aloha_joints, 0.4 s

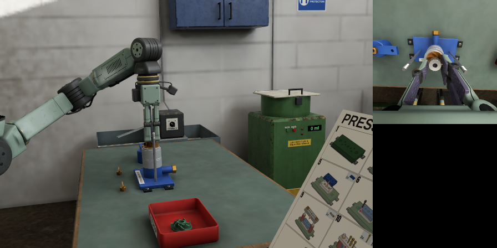R joints -49 110 66 93 67 111 -57, 694 -16 142, 0 0 -100, 8 -100 0, 30. Torso joints 550. Base. Camera 582 -1113 370, 19 96 -18, 98 -20 -3
[-0.856, 1.927, 1.158, 1.630, 1.163, 1.932, -1.002, 0.25, 0.550, 0.000, 0.000, 0.000]

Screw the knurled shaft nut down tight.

[-0.844, 1.922, 1.163, 1.611, 1.175, 1.937, -0.949, 0.35, 0.550, 0.000, 0.000, 0.000]
